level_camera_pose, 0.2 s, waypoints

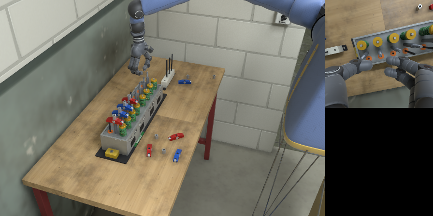R -108 941 1605, 6 100 -5, -57 -1 -82, 28, tips 0 -26 159, 15 25 160, -15 24 160. Base. Camera 1162, 0 60 80, 100 0 0
R473735651506600495443499418028t500500500i500500500m500500500 B500500500

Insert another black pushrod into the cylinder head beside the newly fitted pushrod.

R479736663504600495429499430028m500500501
